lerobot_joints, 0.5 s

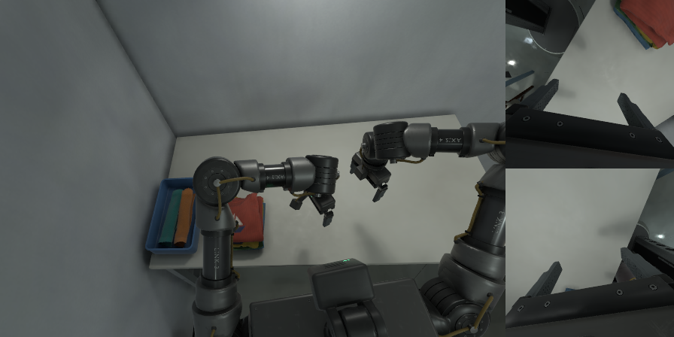R joints 135 30 -115 117 -72 33 67, 453 -218 252, 0 0 -100, -96 -29 0, 110. L joints 129 -5 -99 101 -68 36 126, 402 -47 251, 0 0 -100, 96 28 0, 110. Torso joints 634. Base. Camera 33 87 1074, 56 5 -83, -12 -98 -14
{"right_j1.pos": 134.6, "right_j2.pos": 30.3, "right_j3.pos": -115.1, "right_j4.pos": 117.1, "right_j5.pos": -71.6, "right_j6.pos": 33.4, "right_j7.pos": 66.9, "right_grip.pos": 100, "left_j1.pos": 129.5, "left_j2.pos": -4.9, "left_j3.pos": -99.3, "left_j4.pos": 101.2, "left_j5.pos": -68.5, "left_j6.pos": 36.1, "left_j7.pos": 126.1, "left_grip.pos": 100, "t1.pos": 633.9, "forward.pos": 0.0, "left.pos": 0.0, "turn_left.pos": 0.0}

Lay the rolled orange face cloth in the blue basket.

{"done": true}
